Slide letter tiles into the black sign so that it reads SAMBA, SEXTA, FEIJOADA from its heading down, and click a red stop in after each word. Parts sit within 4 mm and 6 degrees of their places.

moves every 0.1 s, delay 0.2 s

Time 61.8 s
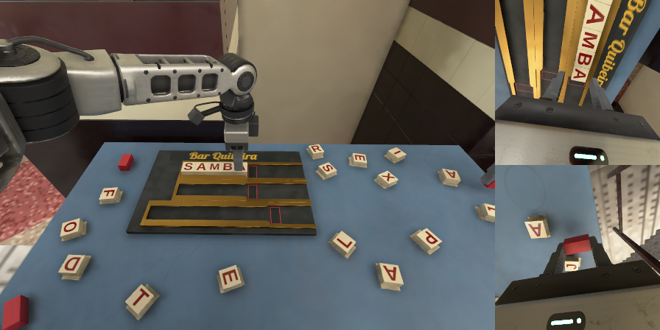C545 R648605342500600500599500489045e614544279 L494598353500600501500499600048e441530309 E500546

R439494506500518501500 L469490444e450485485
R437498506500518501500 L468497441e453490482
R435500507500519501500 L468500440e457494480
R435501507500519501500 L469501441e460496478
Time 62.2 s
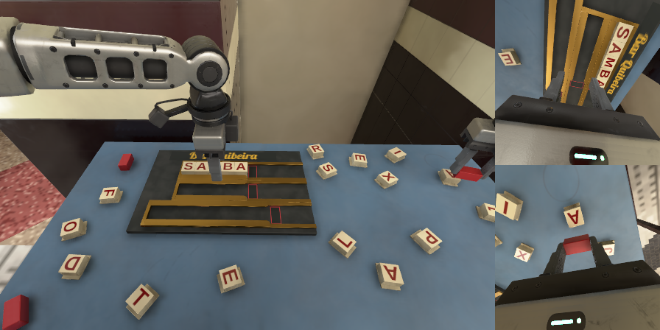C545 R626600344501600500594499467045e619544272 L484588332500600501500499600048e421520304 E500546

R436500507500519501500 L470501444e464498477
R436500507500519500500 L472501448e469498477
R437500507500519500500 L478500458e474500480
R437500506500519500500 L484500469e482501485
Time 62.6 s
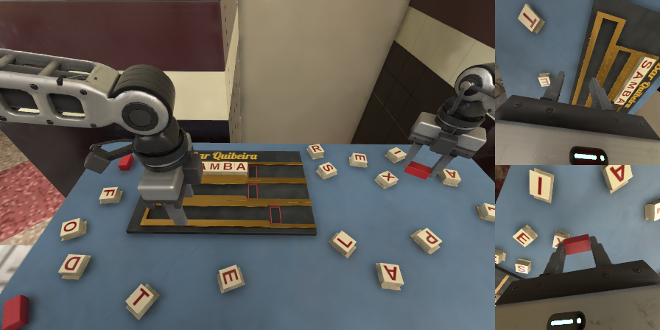C545 R598600347500600500582500442045e616547276 L471588308500600501500499600048e403518295 E500546

R437500507500519500500 L491501482
R436500507500519501500 L496501492
R437500507500519501500 L498501497
R437500507500519500500
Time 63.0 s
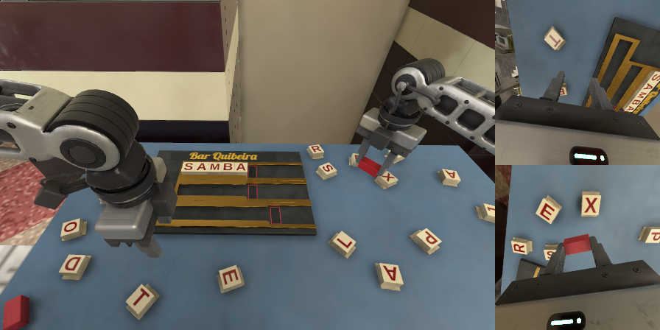C545 R571601350501600500562500422045e607551285 L465589297501600501500499600048e395518288 E500546

R437500507500519500500
R436500506500519500500
R437500506500519500500
R438500507501519500500
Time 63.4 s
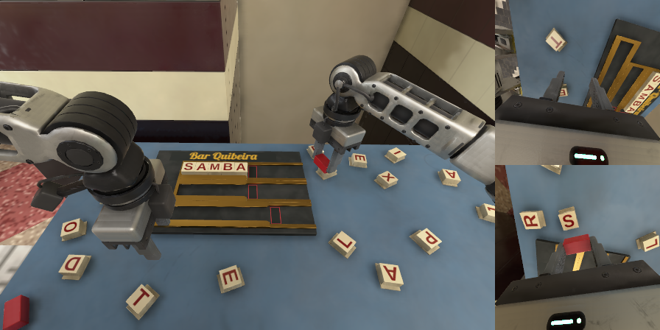C545 R544601352500600500538500408045e591555296 L465589296500600500500500600048e394518287 E500546

R440500507501518501500
R445500506501516501500
R456502504500513500500
R468506503500510500500
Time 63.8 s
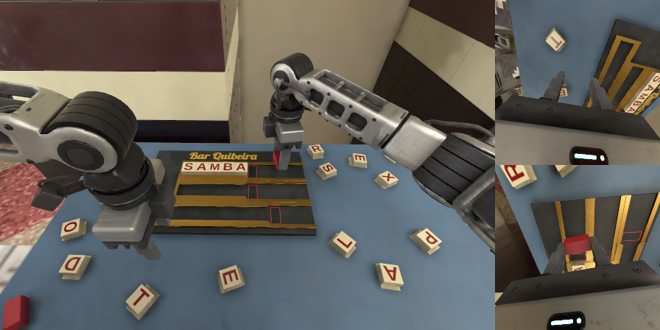C545 R518601355500600500512500401045e571555303 L465589296500600500500500600048e395518287 E500546

R481511502500506500500
R491513501
R497514500
R499513500
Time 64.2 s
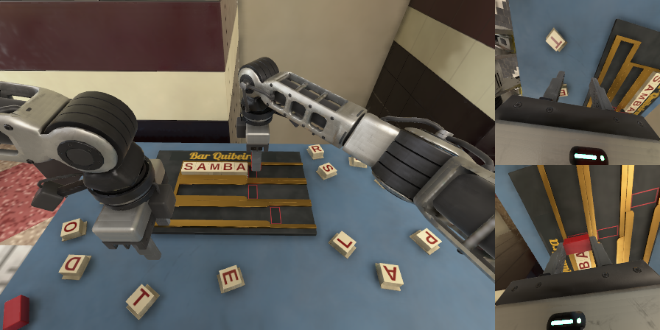C545 R506604356500600500499500400045e556554305 L465589296500600500500500600048e395518287 E500546

R500509500
hold
R500501500
hold
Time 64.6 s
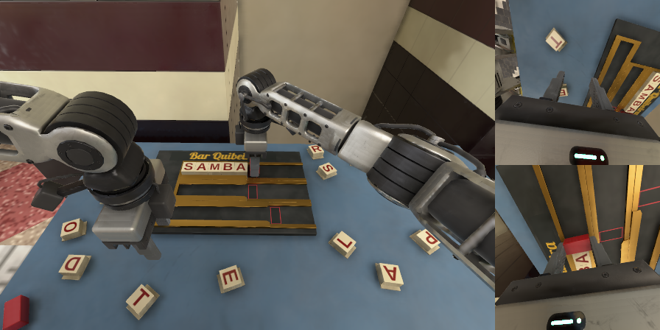C545 R505609356500600500499500400045e555556304 L465589296500600500500500600048e394518287 E500546

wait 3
R499501500
R498502500
R498503500
R499505500
R500507500
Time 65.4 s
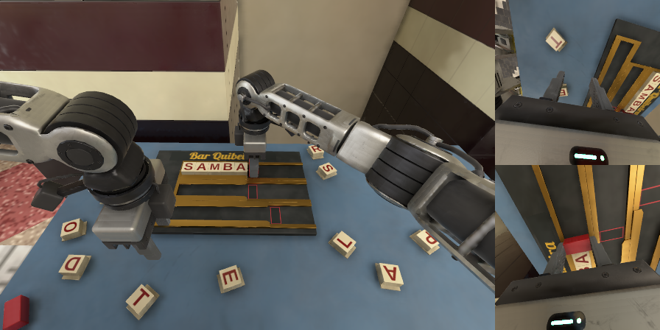C545 R504609356500600500499500400045e555556304 L465589296500600500500500600048e394518287 E500546

R500509500
R500511500
R501513500
hold
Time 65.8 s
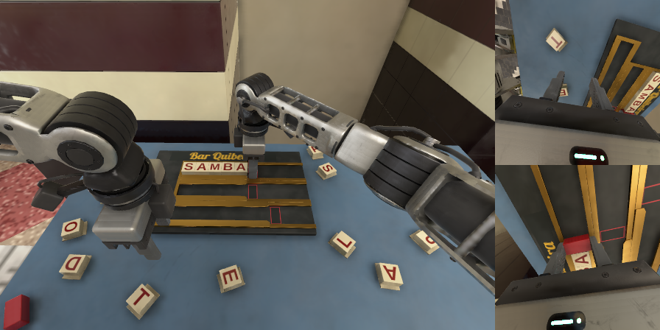C545 R504610356500600500499500400045e554557305 L465589297500600501500499600048e394518288 E500546

R502512500
R502508500
R502504500
hold
hold
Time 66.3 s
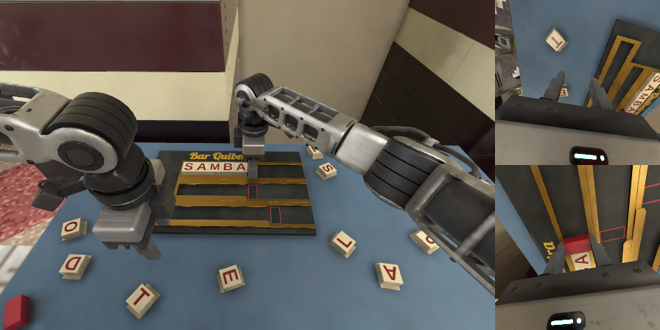C545 R504610356500600500499500400045e554557304 L465589296500600500500500600048e395518288 E500546

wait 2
R502500500
R502497500
R502496500
hold
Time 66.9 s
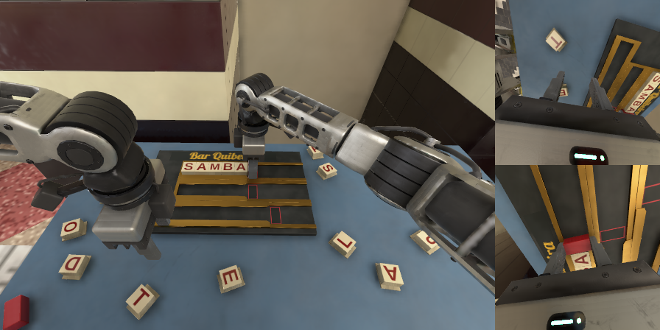C545 R504610356500600500499500400045e554557304 L465589296500600500500500600048e395518287 E500546

hold
hold
hold
R500500500500500500500
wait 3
R501500500500500500514
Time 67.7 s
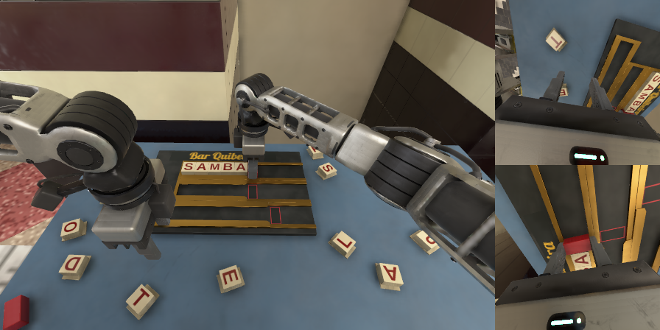C545 R504611356500600500499500400045e554557304 L465589296500600500500500600048e394518287 E500546

hold
hold
hold
R500496500500500500489
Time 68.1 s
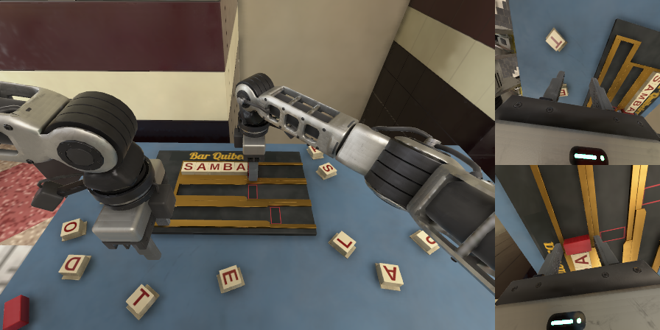C545 R504610356500600500499500400059e554557304 L465589296500600500500500600048e394518287 E500546

R500487500
R504481500500497500500
R512485501500489500500
R524491503500477500500
R537494505500462500500
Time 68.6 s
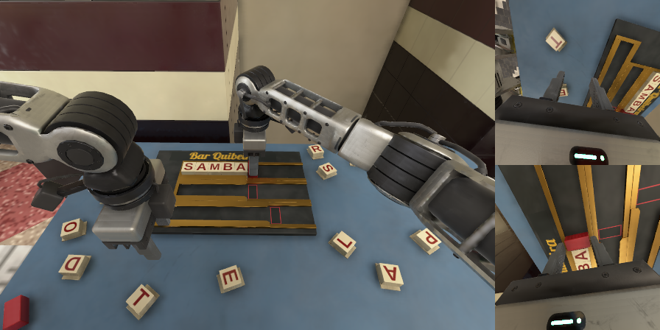C545 R505606356500600500501500400048e556555305 L465589296500600500500500600048e395518287 E500546

R546495505500452500500
R551498505499447500500
R552500506499445499500
R552500506500444500500
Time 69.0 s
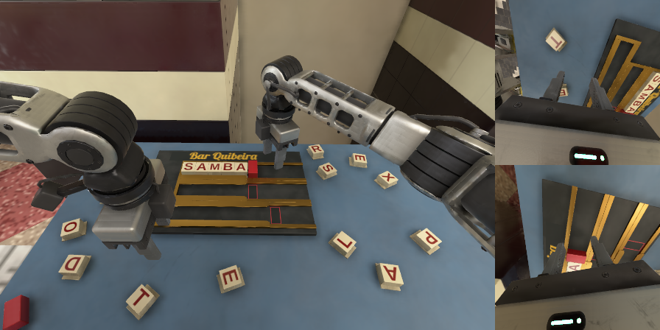C545 R519603358500600501549501413048e568553305 L465589296500600500500500600048e394518287 E500546

R551500506500445500500
R549500505500448500500
R543500505500454500500
R534500504500464500500
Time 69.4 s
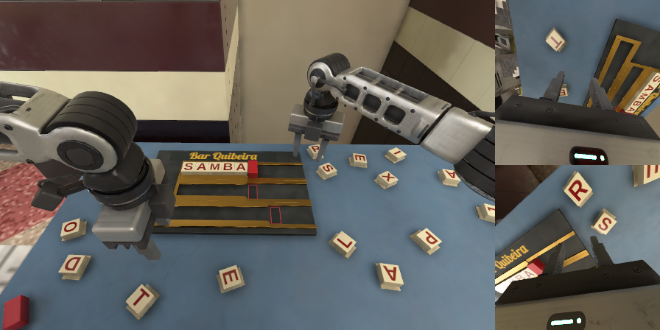C545 R541603360500600500597500476048e583550301 L465589296500600500500500600048e394518287 E500546

R523500502500475500500
R513500501500486500500
R506500501500494500500
R502500501500498500500
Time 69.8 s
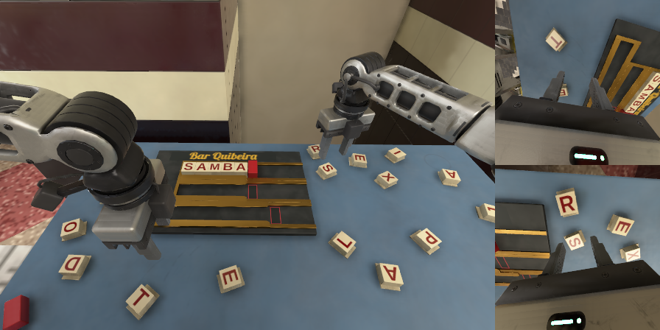C545 R556603362500600500595500530048e591547299 L465589296500600500500500600048e394518287 E500546

hold
hold
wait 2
B499500502
B496500512
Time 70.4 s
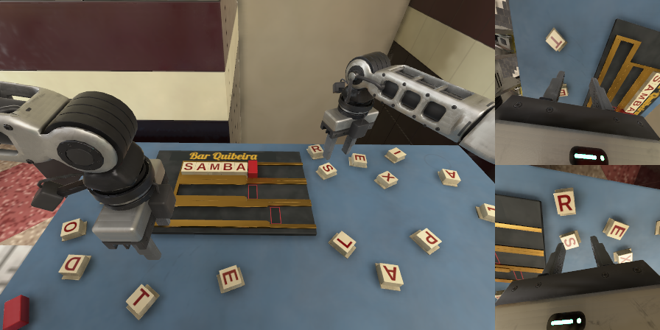C545 R558603362500600500594500535048e591547298 L465589296500600500500500600048e394518287 E500546

B491500527
L499500499 B485499542
R498499499 B480499555
R499499500500499499500 B477499564
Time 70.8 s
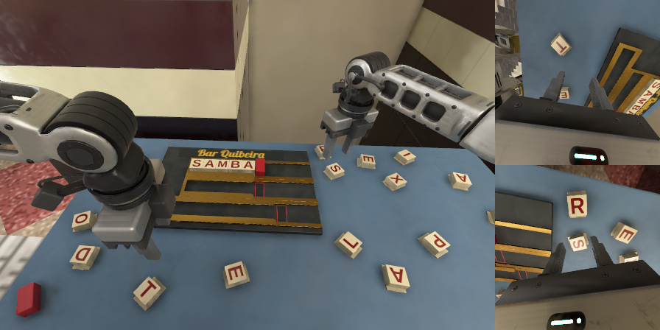C545 R558603362500600500594501535048e593547297 L465589296500600500500500600048e395518290 E500546

R499500500 L499500499 B476499570
R499500500 B475498571
B476498569
B478499563
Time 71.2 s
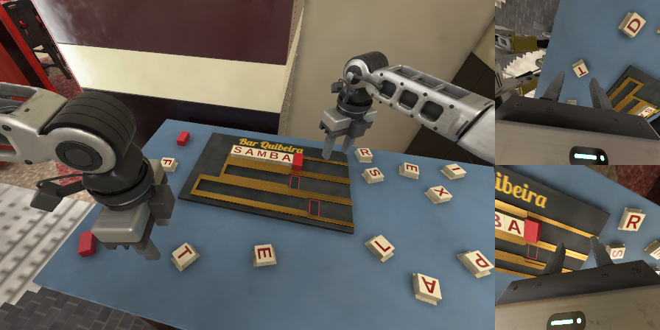C545 R557603362500600500593500536048e593547297 L464589296500600500500500600048e396518291 E500546

B481499554
B485499542
R502500500 B491499527
L501500501 B496500511
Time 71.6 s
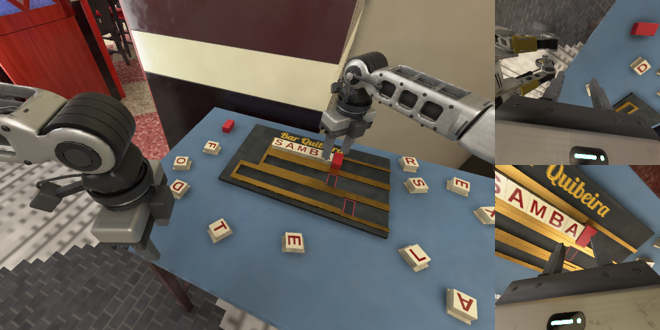C545 R557603362501600500593500536048e592547298 L464589296501600500500500600048e395518290 E500546

R502501500500501501500 L501500502 B491500501
B477500498
B461500499
B449500499
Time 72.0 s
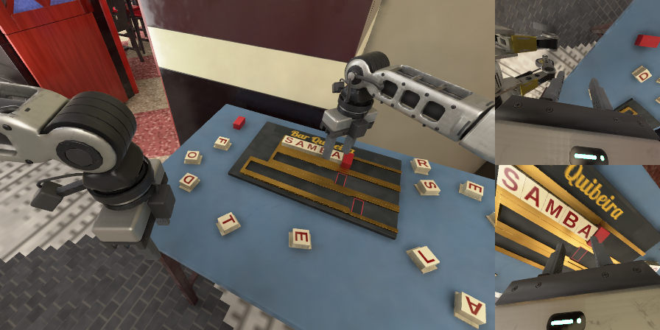C546 R558603362500600499594500535048e591547299 L464589296500600500500500600048e394518287 E500546

B445500499
B449500499
B459500500
B473500500
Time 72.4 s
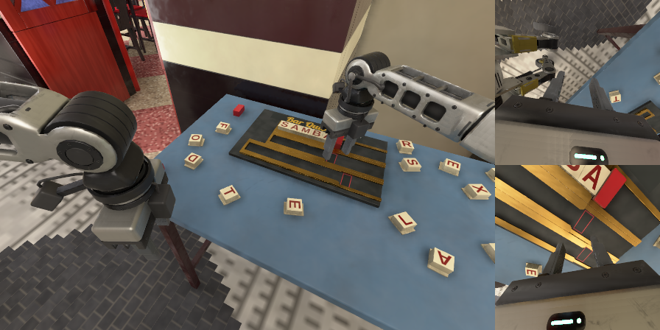C545 R558602362500600500594500535048e591547301 L464589296500600500500500600048e394518290 E500546

B490500499
B508500490
B525500475
R501502502 L501501502499501500500 B539499458
